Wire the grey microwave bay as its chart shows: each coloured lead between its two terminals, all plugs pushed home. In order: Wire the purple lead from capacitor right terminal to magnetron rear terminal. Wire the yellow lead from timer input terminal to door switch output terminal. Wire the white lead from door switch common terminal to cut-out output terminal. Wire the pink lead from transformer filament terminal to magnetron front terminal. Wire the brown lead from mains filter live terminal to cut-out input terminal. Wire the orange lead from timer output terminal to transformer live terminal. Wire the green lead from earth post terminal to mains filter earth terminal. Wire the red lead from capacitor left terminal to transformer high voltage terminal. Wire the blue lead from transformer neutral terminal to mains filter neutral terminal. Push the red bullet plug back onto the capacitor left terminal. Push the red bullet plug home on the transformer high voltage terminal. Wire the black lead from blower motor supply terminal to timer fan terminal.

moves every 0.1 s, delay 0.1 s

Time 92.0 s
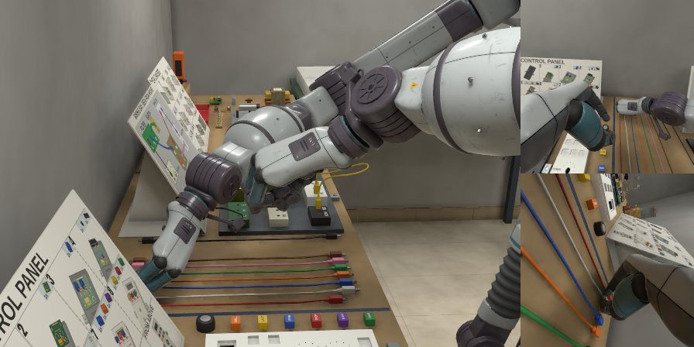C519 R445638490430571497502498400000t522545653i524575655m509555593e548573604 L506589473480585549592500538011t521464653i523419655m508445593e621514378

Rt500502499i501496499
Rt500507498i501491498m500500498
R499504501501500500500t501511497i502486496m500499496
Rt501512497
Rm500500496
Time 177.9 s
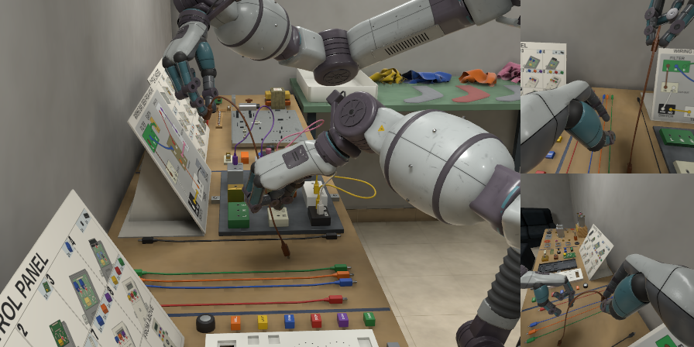C519 R476562536534590474440499420000t521545653i524572655m509555579e548558641 L506605512480585549593500538011t521464653i523419655m509446593e612574404

R524489506489509486500 L500508503
R522494505490508488500 L500509503
R518494504491506490500 L499507503
R514496503493505492500i502490497m500501499 L499507502
R510499502495504494500t502509497i501491497 L500508503
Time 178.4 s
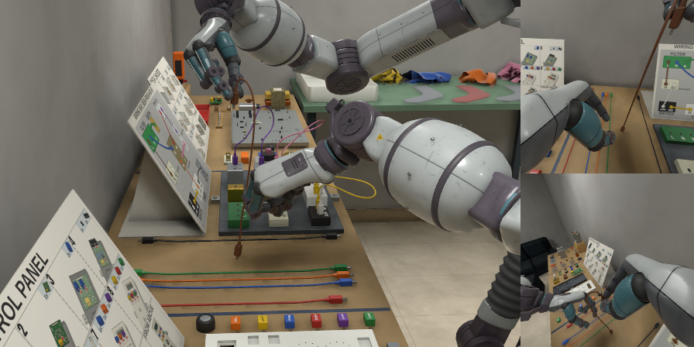C519 R488556538546575453429500430000t521545653i524572655m509555579e557566650 L505609513480585549593500538011t521464653i523419655m509446593e612577405

R507499501496502496500t502508498i501492498 L500508503
R503500501498501498500t502505499i501495499m500500501 L499508502
R499501500499501499500m500499503 L499508502
R494502499i501494498 L499507503
R485504498m500499503 L499508503
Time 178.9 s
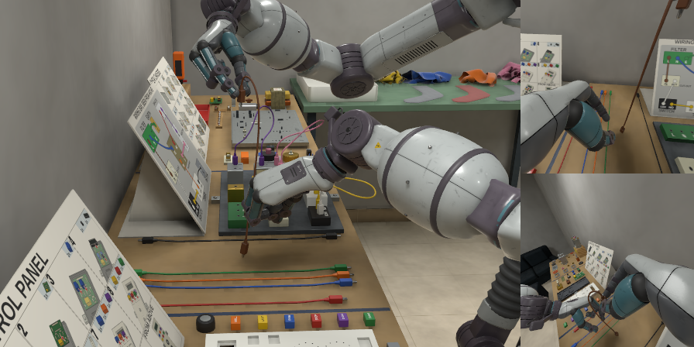C519 R490556538547571448426500433000t522545653i524573656m509555580e560569652 L505613515480585549593500538011t521464653i523419655m509446593e613579407

R479504497 L499507502
R480504497 L499506502
R485503498500500500500 L498504502
L499503501
R498500500
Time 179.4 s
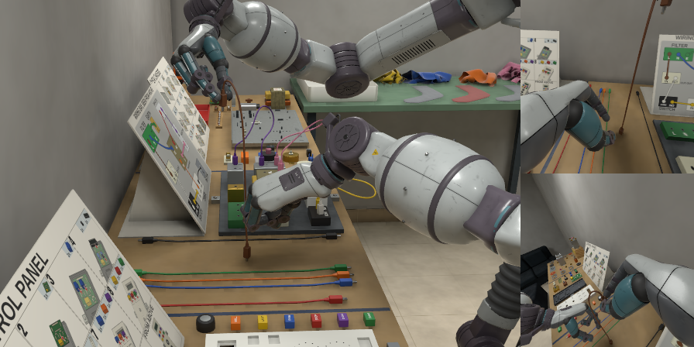C519 R481558537548570448426500432000t522544653i524573656m509555582e556567647 L504616516480585549593500538011t521464653i523419655m509446593e613581409

hold
hold
L500500500
hold
L500500501500498500500
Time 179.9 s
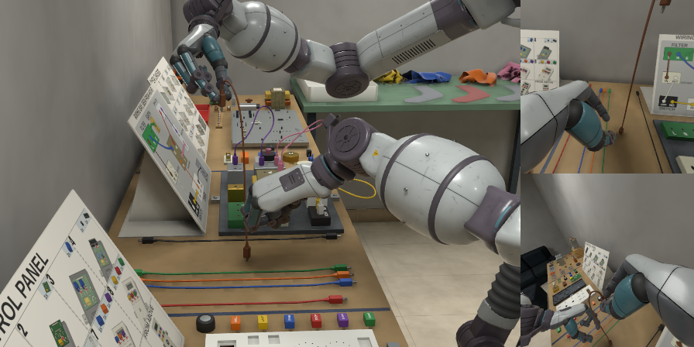C519 R481558537548570448426500433000t522544653i524573656m509555582e556567646 L504616516480585549592500538011t521464653i523419655m509446593e613581409

L500504503500492500500e498509510
L499508506500486500500
L499510508500483500500
L499510509501482500500
L498510509501482500500
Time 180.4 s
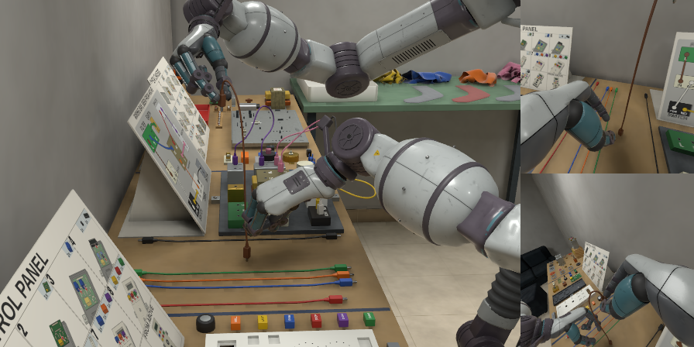C519 R481558537548570448426500433000t522544653i524573656m509555582e556567646 L504619518470584545583499556011t521464653i523419655m509446593e612588416

L498510508500482500500
L498510508500482500500e495522534
L499510509500482501500e494521535
L498511510499482501500e494521537
L497513510500482500500e494519538
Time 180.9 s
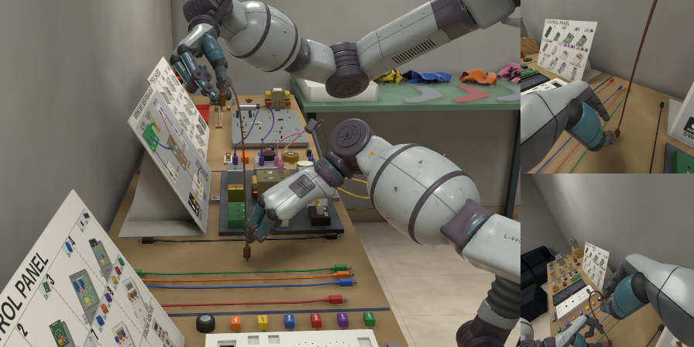C519 R481558537548570448426500433000t522544653i524573656m509555582e556567646 L502625522456583533558499581011t521464653i523419655m509446593e611603437

Rt500506498 L494514509500487500500
L492517508499492500500
L492517506
L493512504
L495507502
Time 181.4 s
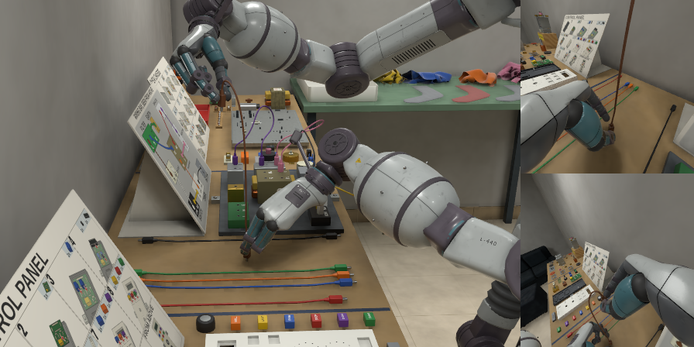C519 R481558537548570448426500433000t522545653i524573656m509555582e556567646 L498633526452583527547499588011t521464653i523419655m509446593e609608448

L497505501
L499502501
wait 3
Lt500497500i500502500
Lt500496500i500504500
Lt500496500
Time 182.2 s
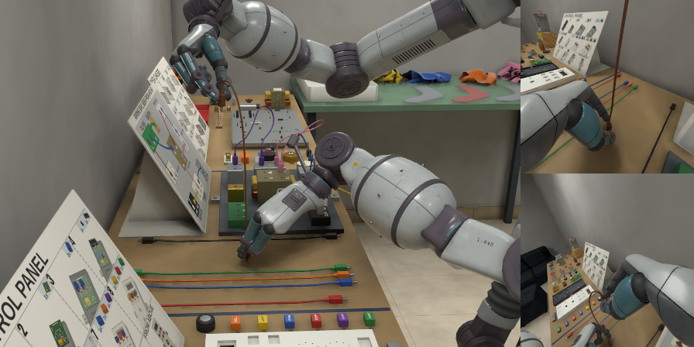C519 R481558537548570448426500433000t522545653i524573656m509555582e556567646 L497634526452583527547499588010t521464653i523420655m509446593e609608449

Lt500496500i500504500
Lt500496500i501504500
Lt500496500i501504500
Lt500496500i501504500
Lt500496500i500504500
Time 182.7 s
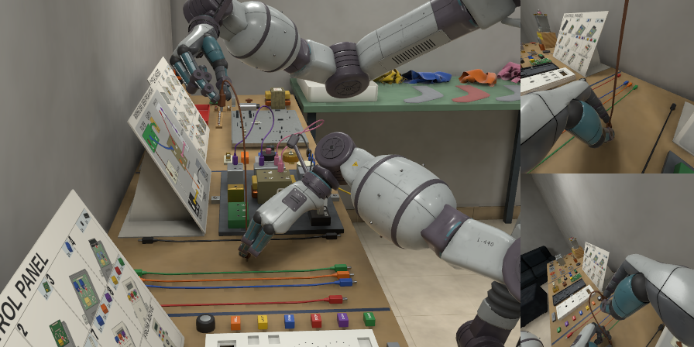C519 R481558537548570448426500433000t522545653i524573656m509555582e556567646 L497634526452583527547499588001t522457653i524426655m509446593e609608449

Lt500498499i500503499
Lt501492497i501508497m500500497
Lt501486495i502514495m500501496
Lt501485495i502514495
Li503515495m500500496
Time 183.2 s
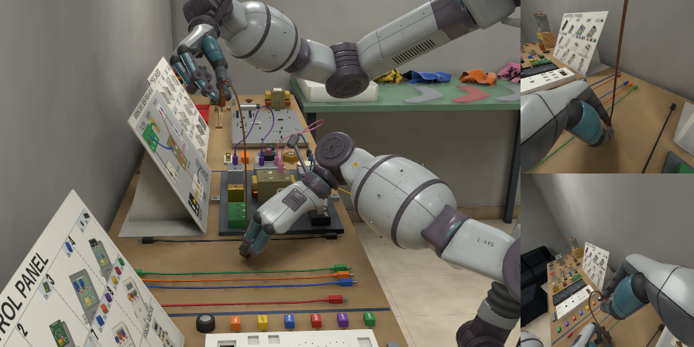C519 R481558537548570448426500433000t522545653i524573656m509555582e556567646 L497634526452583527547499588000t521455653i524428654m509446590e609608449

Lm500500496
Lt502486496m500500496
Lm500500496
hold
R500502501 L500493501t503486495m500500496
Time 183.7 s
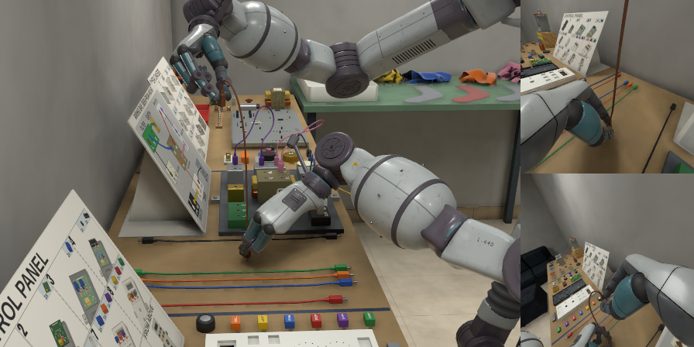C519 R481558537548570448426500433000t522545653i524573656m509555582e556567646 L497634526452583527547499588000t521455653i525428655m509446584e609608449

R501505503500499500500 L501481503500501500500e493496498
R501513507500497500500 L503467508500504500500m500499497e489493496
R501522511500496500500 L505458514500509499500e485491495
R502531515500495499500 L507455521500512498500e483491497
R502535518500494499500 L508455525500513499500i501514495m500499499e481491500
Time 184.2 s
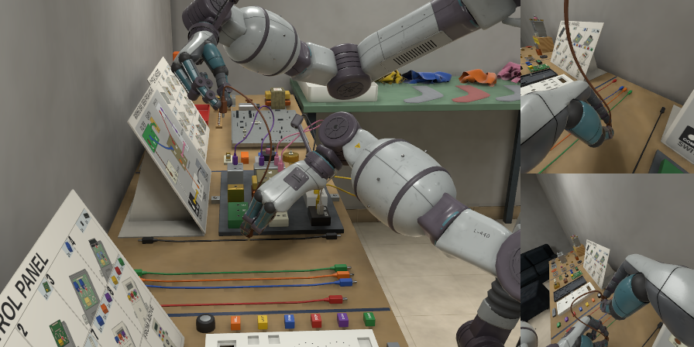C519 R481563540549571449428500430000t522545653i524573656m509555582e558569647 L498621529454583530552499585000t521455652i525428655m509445580e605605448

R502539521500492500500 L510462529500514499500e482492503
R503545523501492499500 L512475531500513498500e485495506
R504547523501492499500t501506498 L512487533500512499500e489498510
R504547524501491500500t501508498i501492498m500501499 L512496534500511499500e493501511
R503547524501491500500m500501498 L512505533500510499500e496503511
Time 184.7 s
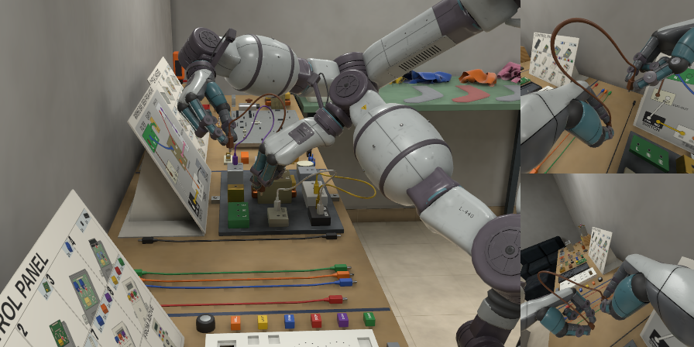C519 R483588552557570458440501420000t522545653i524573656m509555582e564576649 L505605547464584540572498569000t521455652i524428654m509445579e596602451

R503547524501491499500t501509497i501490497m500501497 L511512532500510499500e499503509
R503548522501492499500t502510497i502489497 L511520530500510500500e503504507
R502549519501493500500t502511496i502489496 L510529526500509500500e508506505
R503547513501495500500t501511497 L508535519500507499500e511507502
R502538506501497500500 L504533509e511506499
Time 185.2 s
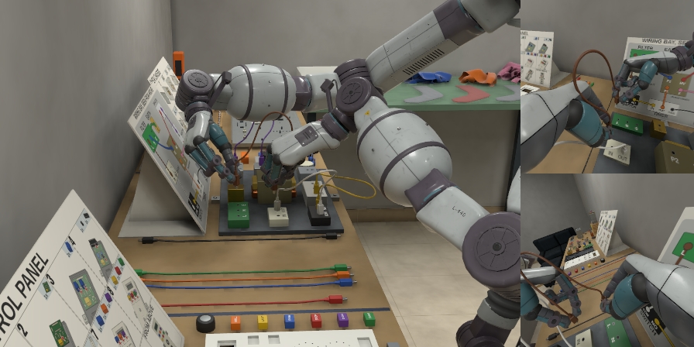C519 R485611564563570466451502413000t522545653i524572656m509556579e565579647 L511613562472585544582498557000t521455652i524428654m509445579e596604455

R500525502t501510497 L502524502501501500500e510504497
R500512500 L501513500
R500502500500500501500t501509497i501490497m500500499
Rt501505498i500494498
Rt501504499i501495499m500500501
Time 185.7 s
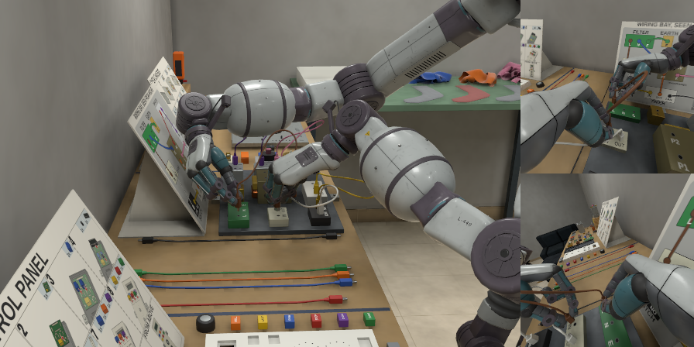C519 R486622565564570468453502412000t521545653i524573655m509556579e566581644 L512623565473585545584497554000t521455652i524428654m509445579e600606455

Rm500499503
Rt501505499
Rm500500502
hold
hold
R500500500502500502500 L502502499501500501500
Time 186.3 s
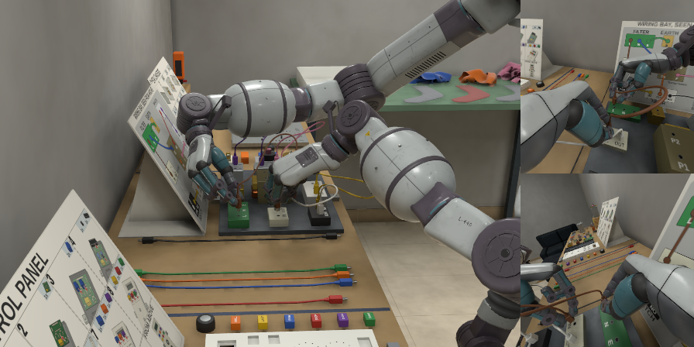C519 R486623565564570468453502412000t521545653i524573656m509555582e566581644 L512623565474585545584497554000t521455652i524428654m509445579e600606455

R501501501503500504500t502507498i501492498 L503503499
R501503501502500504500t502508498m500500499 L503504499501500501500
R500505501m500500498 L501504500
R500505500 L500505501
R500504500 L500504501
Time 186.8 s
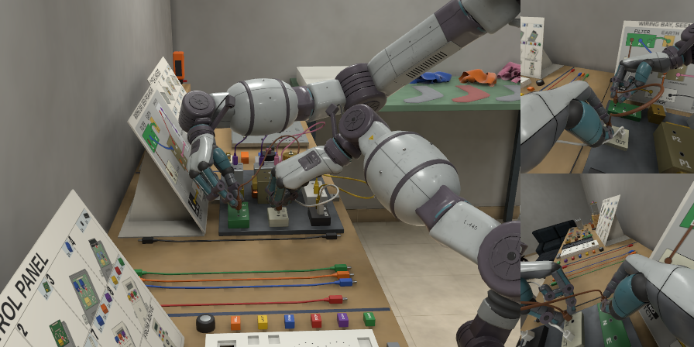C519 R486624566561574470453503412000t522545653i524573656m509555580e567581646 L513625564472584546584498554000t521455652i524428654m509445579e602607454

R500504500 L500503500
R500504500 L500503500
R501504500m500501499 L500503500
R501504500 L500504501
R501505500 L500506501
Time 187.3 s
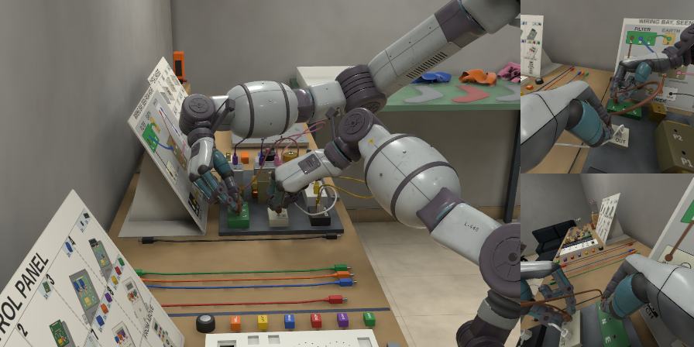C519 R486626566561574470453503412000t522545653i524573656m509556579e567582645 L513627564472584547584498554000t521455652i524428654m509445579e603607454

R500506500t501509497i501490497 L500506500
R500507500t501511496i502488496 L500507500
R500507499t501512496i502486495 L499508500
R500505499t501514496i502485495 L499508501
R500504500t501516495i502484495 L500507501
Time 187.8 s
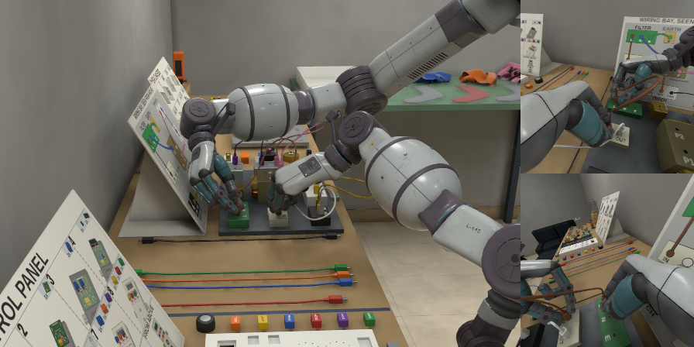C519 R486628565561574470453503412000t523545653i525572655m509556579e567582644 L513628564472584547584498554000t522455652i524428654m509445579e604608454

R501503500t501517494i502484494 L500504501
R500501500 L500502500e497498498
Rt501516495i503483494 Le497498498
L499502501
hold
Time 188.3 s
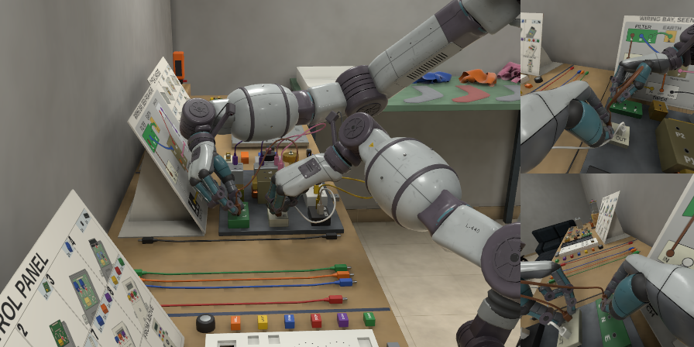C519 R486628566561574470453503412000t523546653i524572655m509556579e567582645 L513629564472584547584498554000t522455652i524428654m509445579e603607454

hold
R500501500
Rt500508498i501491498
R500500500t500499500i500499500
Ri500501500
hold
Rt500500499i500501500
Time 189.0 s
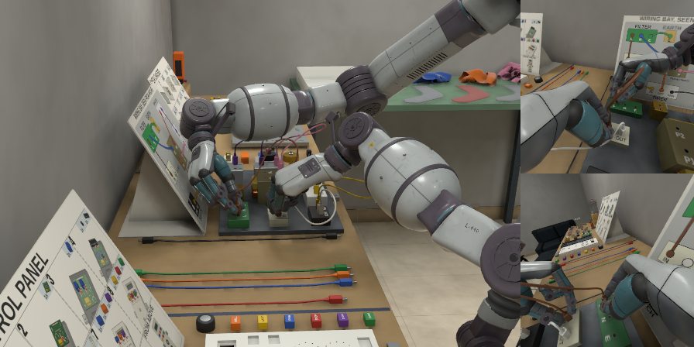C519 R486628566561574470453503412001t522544653i524574656m509556579e567582645 L513629564472584547584498554000t522455652i524428654m509445579e603607454

R499500500t500499500
R500499499t500496500i499504499 L500502500
R501497499t500496500
hold
R500499500t500499500i500501500m500501504
Rm500498508
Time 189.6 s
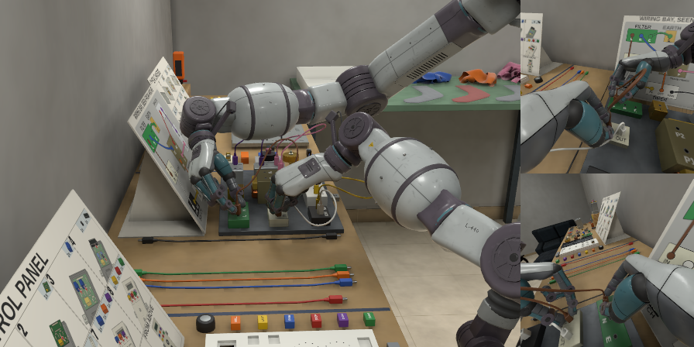C519 R486627565560574470453503412007t522540653i523578655m509556580e567582645 L513629564472584547584498554000t522455652i524428654m509445579e603607454

Ri500499500m500496508
Rt499500500m499499507
Rt499502500i500497500m499500507
Rt499504500i500495500
Ri501495500
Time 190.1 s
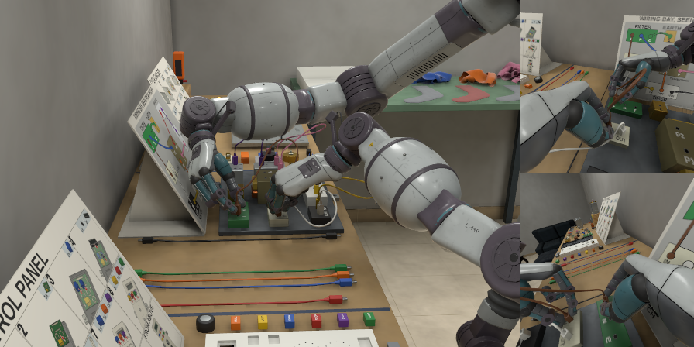C519 R486627565561574470453503412004t521540653i524576655m508554591e567582645 L513629564472584547584498554000t522455652i524428654m509445579e603607454

Rt500504500i501495500
Rt500501500i500499500
Rt501505498i501494498m500500499
Rt501511497i501489496m500500496
Rt502515495i503484494
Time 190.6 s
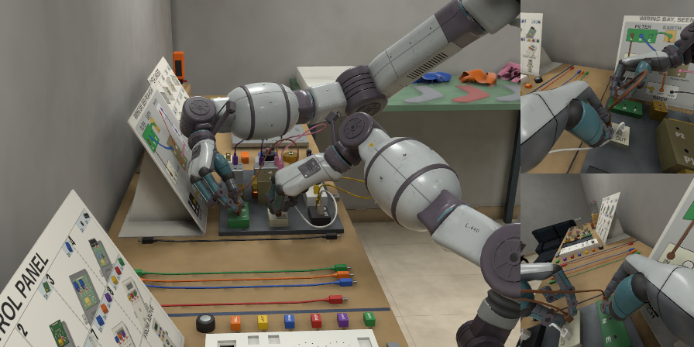C519 R486627565561574470453503412000t521544653i524571655m508554592e567582645 L513629564472584547584498554000t522455652i524428654m509445579e603607454

R500500500m500500496
Rt502515495m500500496
Rm500500496
R500500500m500500496
Rm500500496
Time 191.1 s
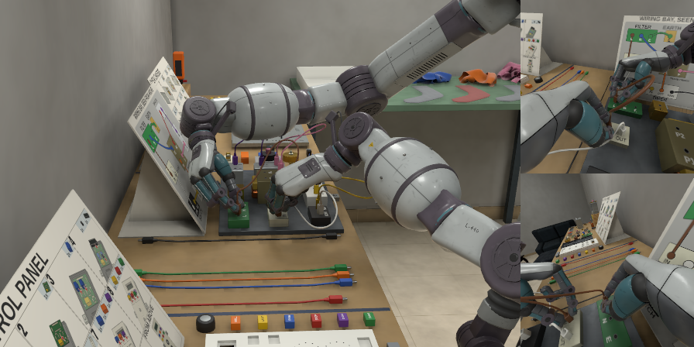C519 R486627565561574470453503412000t521545653i525571655m508554586e567582645 L513629564472584547584498554000t522455652i524428654m509445579e603607454

hold
Rm500500496
hold
R500500500500500501500
R502500499502500503500m500501498
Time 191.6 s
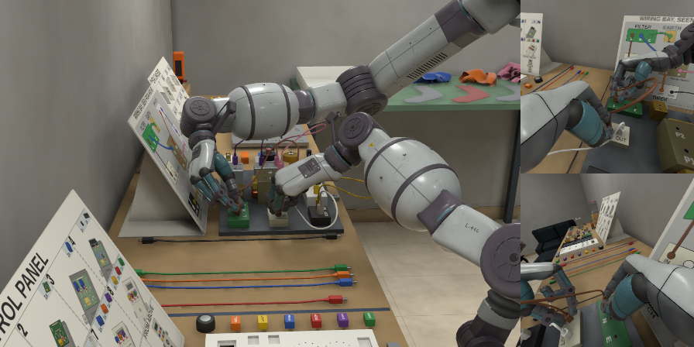C519 R486627565560574470453503412000t521545653i525571655m508554580e567582645 L513629564472584547584498554000t522455652i524428654m509445579e603607454

R503500499502500505500
R502502499
R500504500
R500506500
R500508499
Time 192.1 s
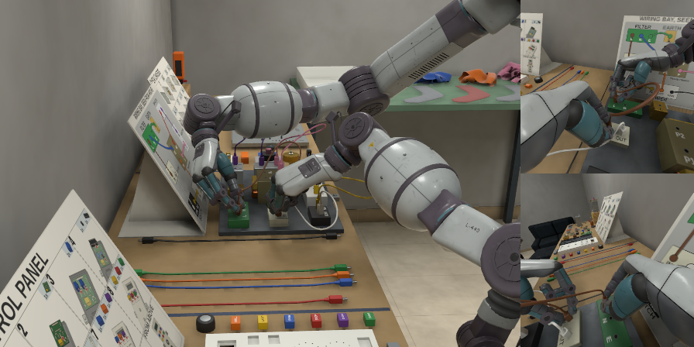C519 R487627565557577471453502412000t522545652i525571654m508555579e569582647 L513629564472584547584498554000t522455652i524428654m509445579e603607454

R501509499
hold
R501502500
R500501500
R500501500
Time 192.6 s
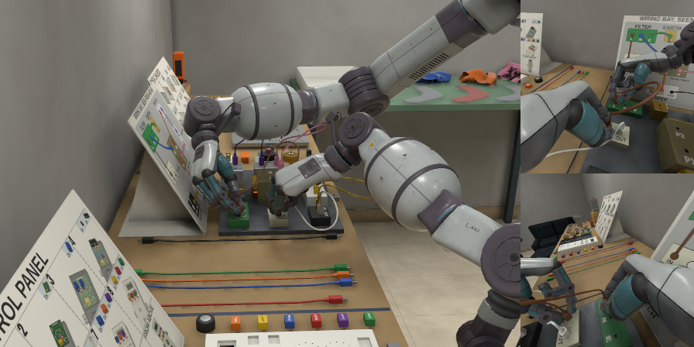C519 R487628565557577471453502412000t522545652i525571654m508555579e569583646 L513629564472584547584498554000t522455652i524428654m509445579e603607454

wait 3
Rt501509497i501491497 Lt501487496
Rt500502500i500498500 Lt501494498i501506497m500501503
Rt500499500i500501500 Lt500504500i500496499m500501509
Lt500509501i499492501
Rt500499500i500501500 Lt500510501i499491501
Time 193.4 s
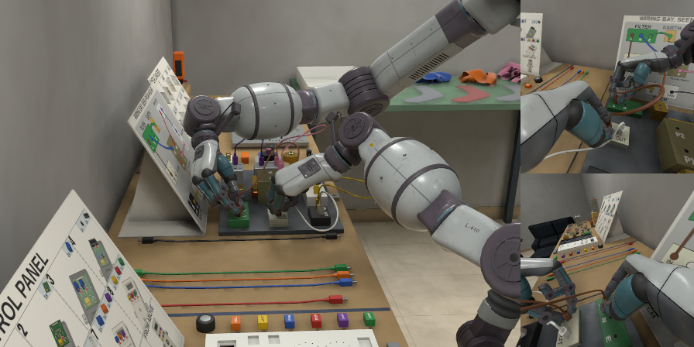C519 R487628565557577471453502412000t522543653i525572655m508555579e569583646 L513629565472584547584498554000t522456652i524427654m509446582e603607454

Ri500501500 Li499494501m500500503
Rt500496500i499504500 Li500498500m500500503
Rt500493500i499506500m500500502 Lt500502500
Ri499506500m500499509 Lm500500503
Rt500497500i499504500m500499507
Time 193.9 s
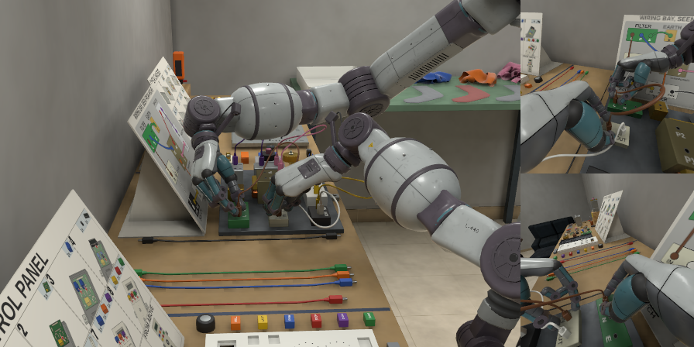C519 R487628565557577472453502412008t521538653i524577655m508555580e569583646 L513629564472584546584498554012t522465653i523419655m509446590e603607454

Rm500497507 Lt499501501m499500502
Rm500498505
Lm500500501
Lt500499500
Rm500501502
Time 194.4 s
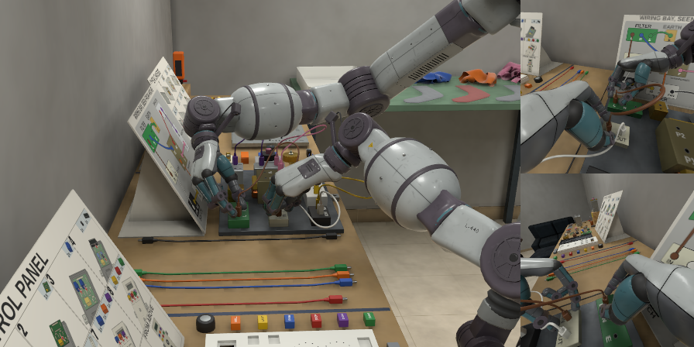C519 R487628565557577472453502412010t521536653i523580655m508552590e569583646 L513629565472584546584498554013t521466654i524419655m509446593e603607454

hold
Rm500501502
R498496501t500502500i500498500m500502502 L501498499t500499500
R491486505t500504500i500495500 L503491496
R482473509m500501501 L505483492
R474463512t500503500i501495500 L507476488
R471458513501500500500t500503500i501495500e475472497 L508474486e497493486
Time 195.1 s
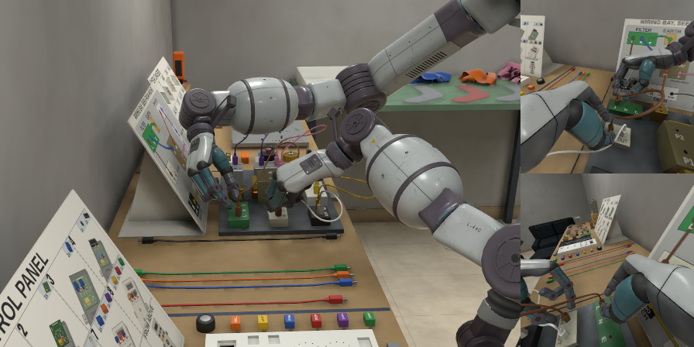C519 R483622567557577471453502412006t522539653i524576655m509555593e566580646 L514625563472584547584498554011t521464654i524419655m509446593e603607452

R469455513501499501500t500503500i501495500e473469497 L508472485e496492486
R472461506502498504500t500503500i500495500 L508471485e496493487
R481479490505496509500t499503500i500495500 L509472486e497494488
R490494476507494514500t499503500i500495500 L509472486e496493489
R494500469507493517500t500504500i501495500 L508471484
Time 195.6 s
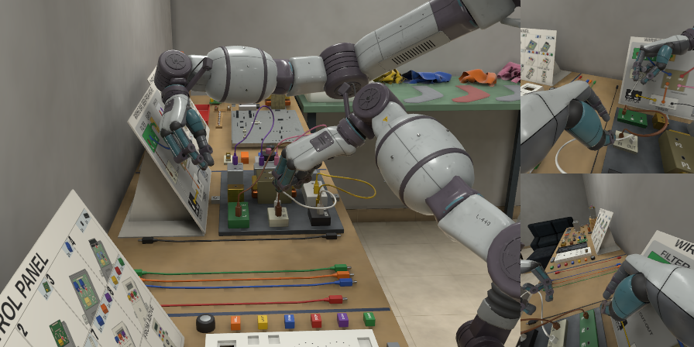C519 R468603569550583478457502410000t521544653i524569655m509554593e553566643 L519608554472584547584498554011t521464654i524419655m509446593e602602444

R496503469507493517500t500504500 L504475480
R495503469506493517500t500504501 L496483476
R495504470506493518500t500504500 L490490472e502486475
R496505469505493518500t500503500 L487494469499500500500
R496504469504493518500t500504499i500496499m500500499 L487494469
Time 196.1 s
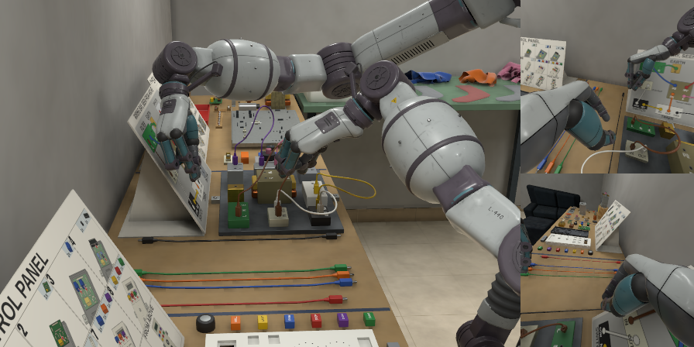C519 R464605553523597494468502405000t521548654i525566655m509554593e552567638 L518599542472584546584498554011t521464654i524419655m509446593e602596434

R497505470504493518500t500503499m500500497 L488494469
R497505471504493518500i500497499 L488494469e506484474
R496505471503493518500i501497499 L487494470500501501500
R496506470503493518500t501504499i501496499m500500498 L487494469
R497507471503494519500m500500497 L488495469
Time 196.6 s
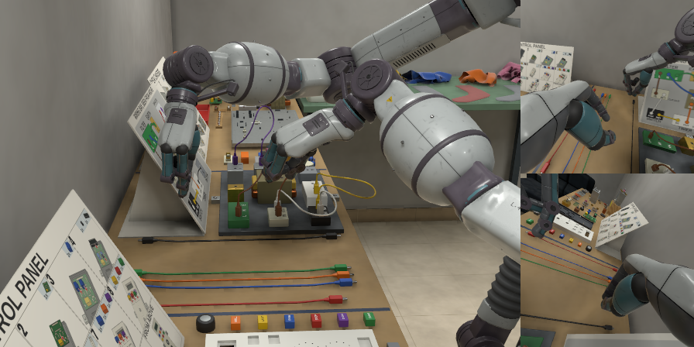C519 R460607539494600502479501402000t521549653i525565655m509555590e552569634 L512596527472584546584499554011t521464654i524419655m509446593e605590423

R497506471502494519500m500500497 L487494469
R497507471501493519500t500503499i500496499m500500497 L487494469499500500500e506482478
R496507471501493518500t500502499i500497499m500500499 L488495469e506481478
R496507471500493519500i500498499m500500501 L487494469e508483479
R496507471500493519500m500500502 L487495469e509484481
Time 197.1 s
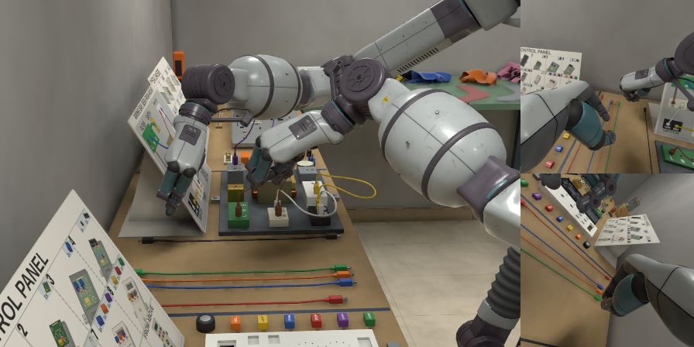C519 R456611522458591503493500400000t521548653i525564655m509555586e554575628 L504593509472585545585499553011t521464654i524419655m509446593e610579409

R496508472500493519500t500502499i500501500m500500503 L487494469e509483482
R495511473499494518500 L488494469500500501500e509483483
R494520476499495516500m500500502 L488494469e508483483
R494530482499496512500i500501500 L489496471e507485486
R493532491499497507500 L489494476e506487489
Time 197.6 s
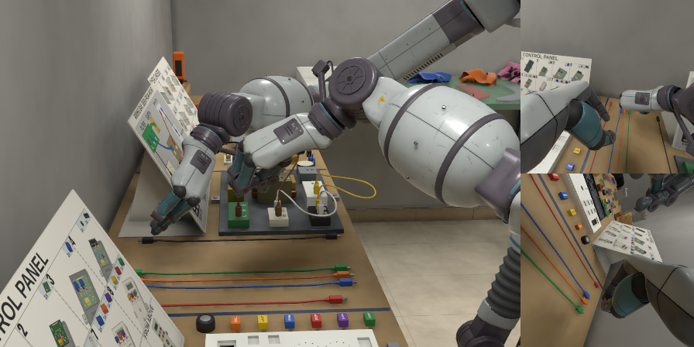C519 R453617507432573497504499400000t521546653i525562654m509554590e557582621 L498590493472585545585500553011t521464654i524419655m509446593e614571400

R493527498499499503500 L492495483
R497517501m500500499 L497499492499500500500
hold
R500499501
hold
